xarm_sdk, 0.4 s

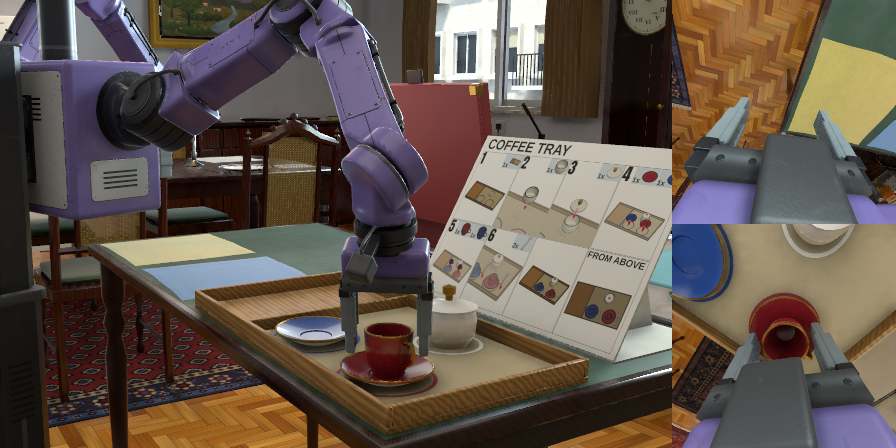R 24 -711 54, 18 10 -98, 50 -87 1, 74. L 460 280 154, 0 0 -100, -26 -97 0, 94. Base. Camera -695 -1225 342, 76 63 -17, 64 -77 0
right.set_servo_cartesian([23.5, -711.5, 53.5, 179.5, -11.9, 30.2])
right.set_gripper_position(671)
left.set_servo_cartesian([460.4, 279.7, 154.1, 180.0, -0.2, -15.0])
left.set_gripper_position(850)
base.move(0.0, 0.0, 0.0)

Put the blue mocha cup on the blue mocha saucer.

right.set_servo_cartesian([37.9, -701.3, 96.4, 179.5, -11.8, 30.2])
